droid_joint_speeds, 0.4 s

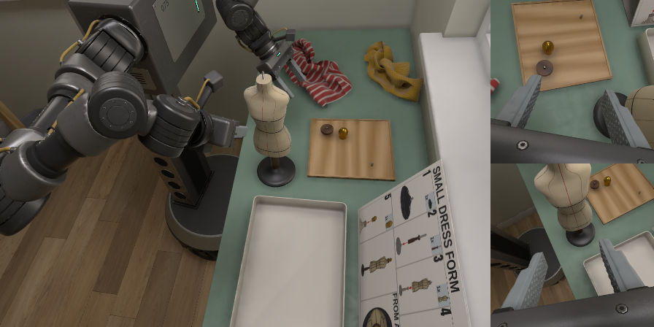R joints 127 79 -99 124 -68 44 -110, 384 -327 1204, 5 66 -75, 100 -9 -1, 59. L joints 115 -16 -121 134 -73 -33 49, 428 12 1015, 60 -13 -79, -20 -98 1, 67. Torso joints 789. Camera 657 -746 1745, -31 51 -80, 93 33 -14

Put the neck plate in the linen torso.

[0.01, 0.00, 0.00, 0.00, 0.00, 0.01, 0.00, 0.46, -0.54, -0.07, -0.45, -0.69, 0.05, -0.03, 0.12, 0.39, -0.003]
